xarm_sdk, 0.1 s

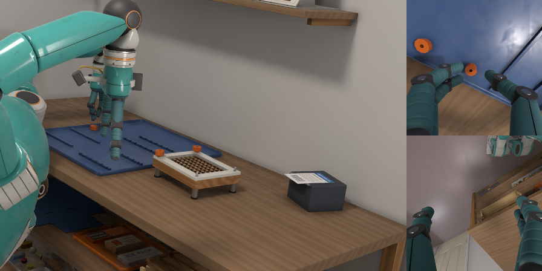R 292 -329 270, 0 0 -100, 0 100 0, 126, tips 0 -75 146, 12 74 147, -12 74 147. L 326 671 64, -1 0 -100, -51 -86 0, 34, tips 0 26 146, 12 -25 147, -12 -25 147. Base. Camera 177 -1576 637, 22 94 -26, 97 -20 11
right.set_servo_cartesian([291.8, -328.6, 269.6, 180.0, 0.1, -180.0])
right.set_gripper_position(850)
right.move_thumb(0.0, -74.9, 145.6)
right.move_index(11.5, 73.6, 146.7)
right.move_middle(-11.5, 73.6, 146.7)
left.set_servo_cartesian([326.0, 670.6, 63.6, 179.7, 0.2, -30.9])
left.set_gripper_position(226)
left.move_thumb(0.0, 25.5, 145.5)
left.move_index(11.5, -24.8, 146.8)
left.move_middle(-11.5, -25.4, 146.5)
base.move(0.0, 0.0, 0.0)

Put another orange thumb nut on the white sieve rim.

right.set_servo_cartesian([291.9, -328.7, 269.6, 180.0, 0.0, -180.0])
left.set_servo_cartesian([320.5, 677.4, 56.6, 180.2, 0.5, -30.0])
left.set_gripper_position(229)
left.move_thumb(0.0, 25.8, 145.6)
left.move_index(11.5, -25.5, 146.8)
left.move_middle(-11.5, -25.2, 146.5)
base.move(-0.2, 0.0, 0.0)
